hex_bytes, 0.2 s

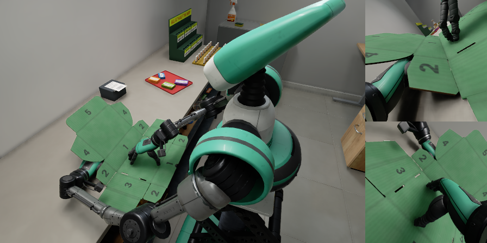R -146 730 603, -3 100 2, -100 -3 5, 96, tips 15 -12 122, 21 106 124, 4 107 125, -13 107 122, -28 104 102. L -336 774 605, 9 88 47, -18 48 -86, 30, tips 56 -104 74, 27 -144 97, 4 -153 102, -18 -145 98, -40 -121 88. Base. Camera 1594, 2 63 77, 100 -3 0

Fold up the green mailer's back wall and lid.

7F78047EE8008008001718008008008008008007F97F1807800800800800800800800800800800800800B187EA7F2806800800800800800800800800800800800800800800800
